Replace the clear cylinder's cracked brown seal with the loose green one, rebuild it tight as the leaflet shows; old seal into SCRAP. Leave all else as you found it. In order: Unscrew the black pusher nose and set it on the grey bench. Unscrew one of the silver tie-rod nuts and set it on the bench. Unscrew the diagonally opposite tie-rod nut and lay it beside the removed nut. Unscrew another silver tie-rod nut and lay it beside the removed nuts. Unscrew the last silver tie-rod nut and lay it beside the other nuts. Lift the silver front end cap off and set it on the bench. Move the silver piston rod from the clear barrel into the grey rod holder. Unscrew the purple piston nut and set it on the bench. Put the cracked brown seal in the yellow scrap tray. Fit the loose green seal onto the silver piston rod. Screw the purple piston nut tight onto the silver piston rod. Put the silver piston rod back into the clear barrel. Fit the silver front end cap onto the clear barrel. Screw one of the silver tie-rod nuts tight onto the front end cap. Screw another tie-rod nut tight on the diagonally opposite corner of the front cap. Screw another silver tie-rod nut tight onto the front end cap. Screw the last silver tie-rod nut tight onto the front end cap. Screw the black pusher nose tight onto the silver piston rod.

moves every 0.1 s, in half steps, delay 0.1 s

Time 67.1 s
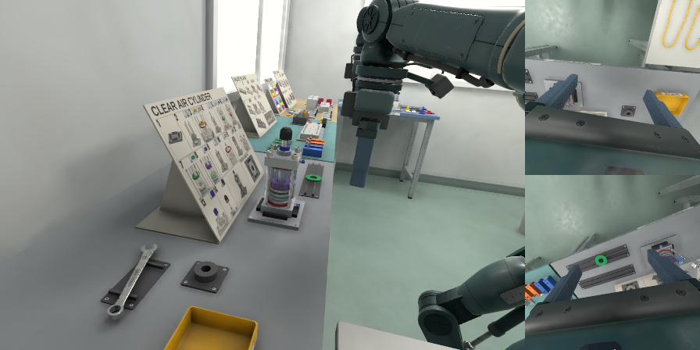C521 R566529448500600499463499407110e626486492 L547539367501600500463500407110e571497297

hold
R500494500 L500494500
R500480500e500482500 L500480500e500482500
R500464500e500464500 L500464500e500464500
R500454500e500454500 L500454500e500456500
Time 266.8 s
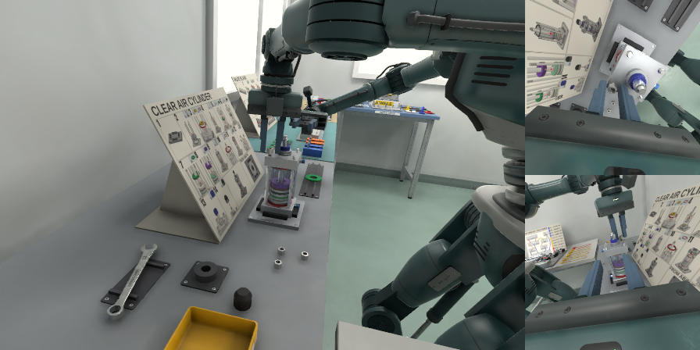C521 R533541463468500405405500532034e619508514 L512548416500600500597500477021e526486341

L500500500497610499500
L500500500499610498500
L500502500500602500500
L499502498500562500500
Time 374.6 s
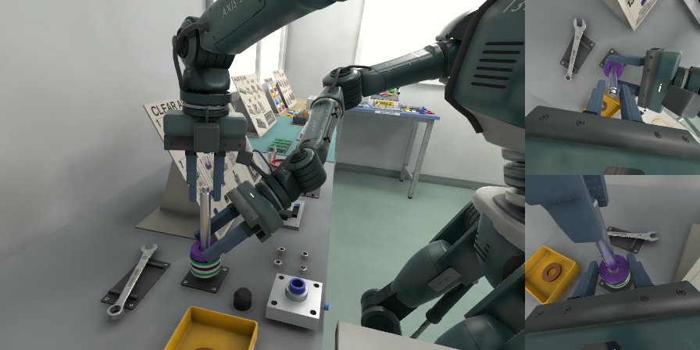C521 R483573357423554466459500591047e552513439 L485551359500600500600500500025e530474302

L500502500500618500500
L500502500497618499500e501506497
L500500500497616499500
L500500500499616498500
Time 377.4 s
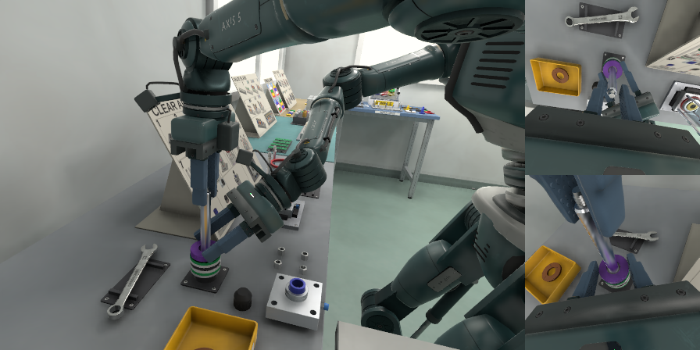C521 R483573357423555466459500591047e552513439 L485552359500600500528500596016e530482300

hold
hold
hold
L500500500500472500500
L500500500500424500500
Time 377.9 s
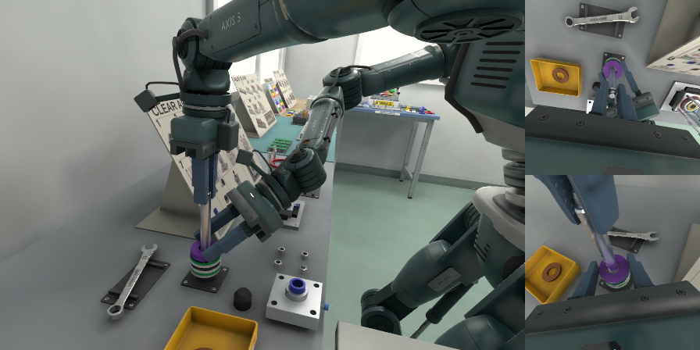C521 R483573357424555466459500591047e552513439 L485552359500600500520500598015e530482300

L500500500501394502500e499492503
L498500501501384502500
L498500501501382502500
R499504498500498500500 L498500501501382502500e499494503
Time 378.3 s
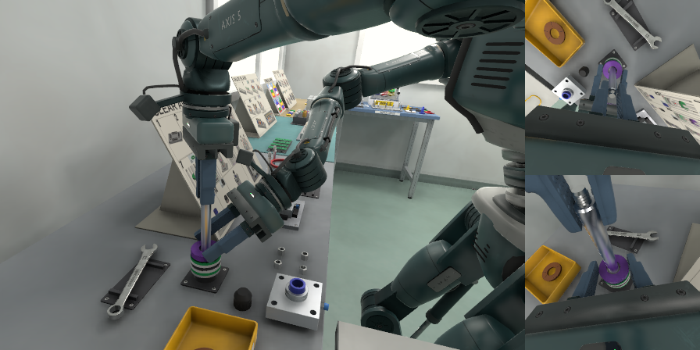C521 R483573357424555466459500591047e552513439 L485552359500600499440501580015e530481300

R499504498 L498500501501384502500
L499500503501382502500e501490502
L499500503502382504500
L496500502502382504500
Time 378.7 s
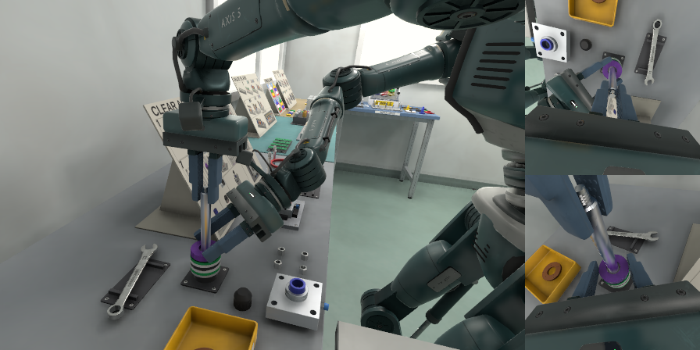C521 R483573357424554465458500591047e552513440 L486552358500600499400500492015e530480300

L496500502504382503500e500494500
L496500502502384504500
L496500502502384504500e499492503
L496500502502382504500
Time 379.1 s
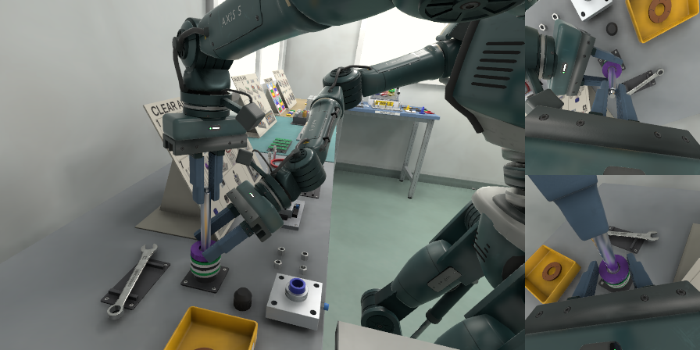C521 R483573357424555465458500591047e552513439 L486552359501600500443500417015e530478301

L496500500502382504500e499492503
L496500500501384502500
L496500500501382502500e498492505
L496500500500382504500
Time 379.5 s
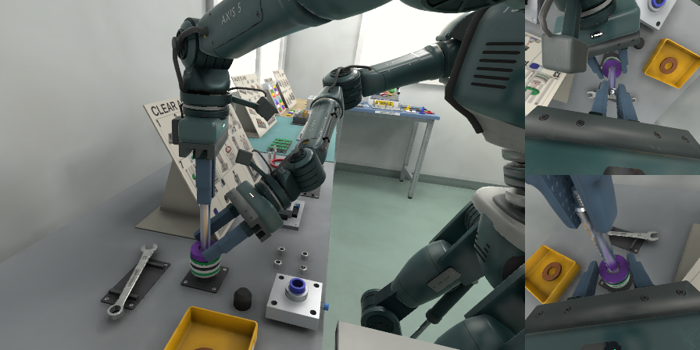C521 R483573357424555465458500591047e552513439 L486552359501600500518500402015e530477301

L496500500500382504500e501490502
L497500499501382502500
L497500499501382502500e501490502
L497500499501382502500
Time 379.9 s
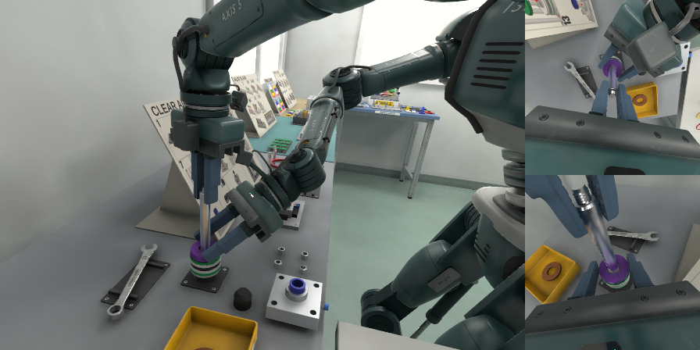C521 R483573357424555465458500591047e552513439 L485552359501600499588499452015e530475302

L497500499502382504500e501490502
R500504500 L497500499502384504500
L497500499501410502510e503488501
L497500499501456502500
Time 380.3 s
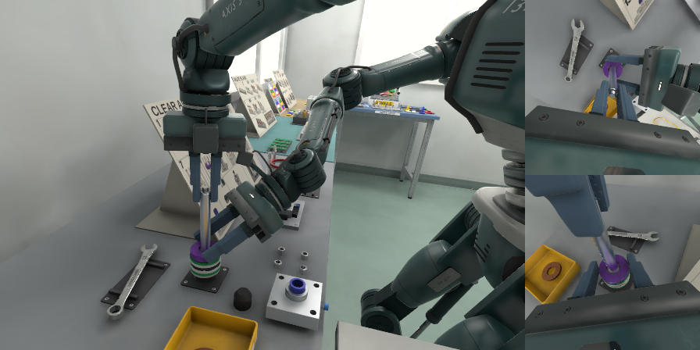C521 R483573357424554465458500591047e552513439 L485552359501600500595499531015e530473303

hold
hold
L500502500500528500500
L500502500500574500500
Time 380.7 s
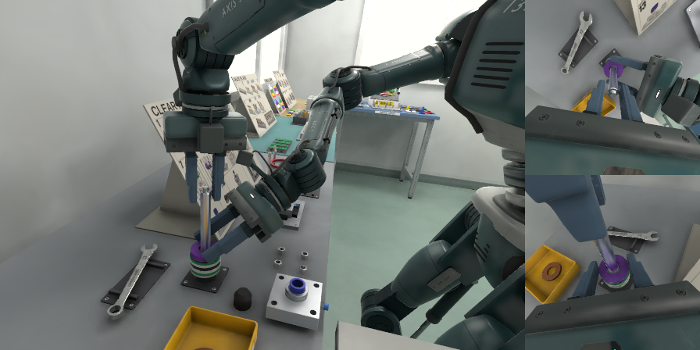C521 R483573357424554465458500591047e552513439 L485552359500600500598500520025e530473303

L500502500499606498500e502508495
L500500500497616499500
L500500500497618499500
L500502500499616498500e499508498
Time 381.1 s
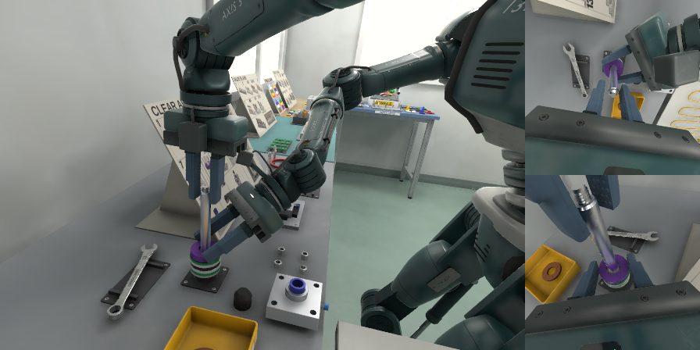C521 R483573357424554465458500591047e552513439 L485552359500600499584500446025e530476302

L500502500499616498500
L500502500499618498500e501504497
L500502500499616498500
L497500499499616498500
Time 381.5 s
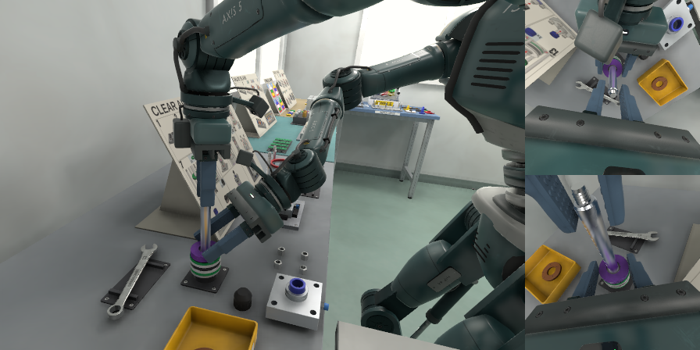C521 R483573357424554465458500591047e552513439 L485552359500600500512500401025e530477301

L499500498499618498500e501504497
L500500500499616498500
L500502500499618498500
L499502498499616498500e501504497
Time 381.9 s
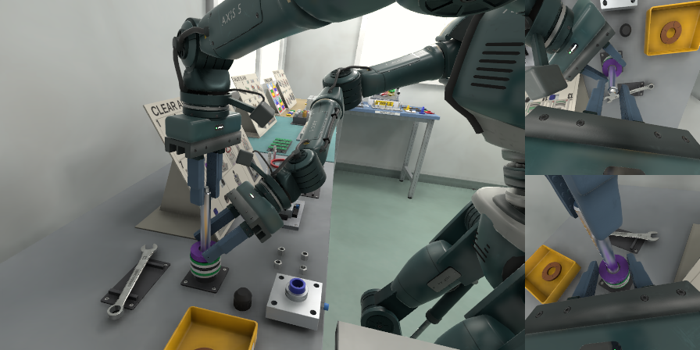C521 R483573357424554465458500591047e552513439 L485552359500600500430500429025e530479301

L498500501500616500500
L499500503500618500500
L500502500499618498500e501508497
L499502498497616499500
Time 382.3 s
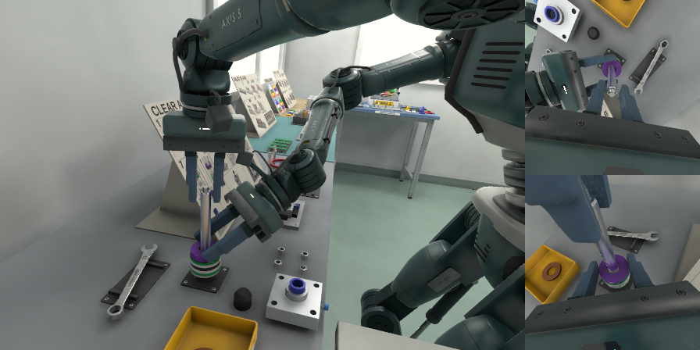C521 R483573357424554465458500591047e552513439 L485552359500600500401500510025e530480300

L500500500498618501500e498504501
L500502500499616498500
L498500501499616498500e500504500
L500500500499616498500
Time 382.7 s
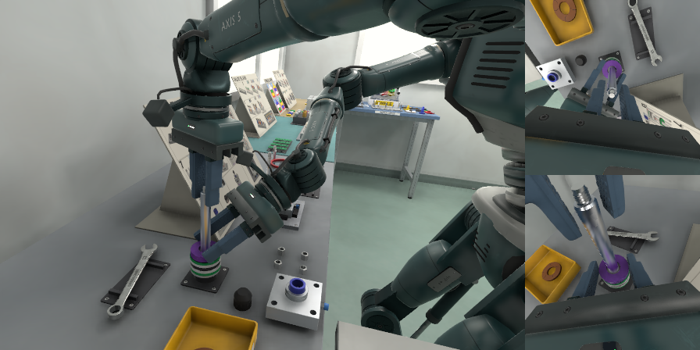C521 R483573357424554465458500591047e552513439 L485552359500600500455500589025e530481300

L500500500499618498500e503500496
L499502498499618498500
L497502499500590500475
L500502500500542500500
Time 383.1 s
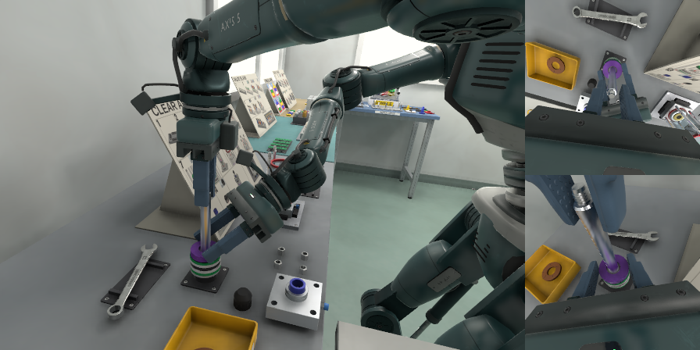C521 R483573357424554465458500591047e552513439 L485552359500600500524500597021e530482300

L500500500500510500500
hold
L500500500500474500500
L500500500500430500500e502492499
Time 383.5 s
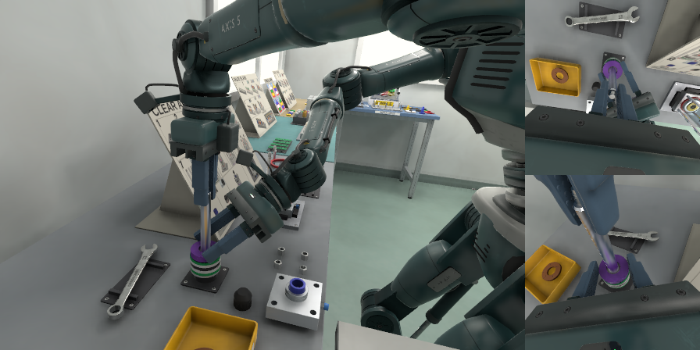C521 R483573357424554465458500591047e552513439 L485552359500600500513500599015e530483300

L498500501501398502500
L498500501501388502500e499492503
L498500501501390502500
L498500501501388502500
